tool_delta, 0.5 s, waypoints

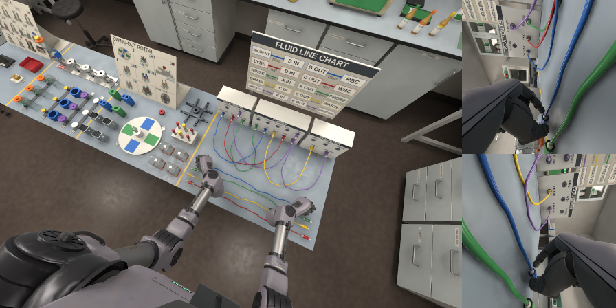R 383 907 55, 72 63 -30, 52 -20 83, 10, tips 15 29 124, 22 64 126, 5 44 75, -11 40 66, -27 38 60. L -176 908 304, -72 62 30, -23 20 -95, 9, tips 15 -29 124, 22 -63 126, 5 -44 75, -11 -40 66, -27 -38 60. Base. Camera 925, 0 93 36, 100 0 0

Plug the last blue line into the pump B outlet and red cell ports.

R503498502500500500494t500505500i499494499m500500500r500500500l500499499 L503500503500500500495t500495500i500504500m500500500r500500500l500499499 B500500500
